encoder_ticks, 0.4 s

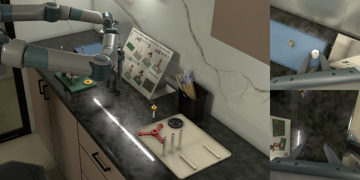R joints 77 36 -80 95 79 -92 149, 640 -200 135, 0 0 -100, -100 3 0, 79. L joints 81 9 -96 33 -97 72 -124, 852 195 73, 15 9 -98, 50 -87 0, 35. Torso joints 769. Base. Camera -197 -1746 1140, 46 72 -52, 85 -53 1
2919,2459,1134,3126,2947,998,3748,79,2970,2154,953,2423,943,2870,637,35,769,0,0,2048

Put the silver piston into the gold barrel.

2919,2459,1134,3126,2947,998,3747,79,2968,2151,953,2417,944,2870,633,0,769,0,0,2048
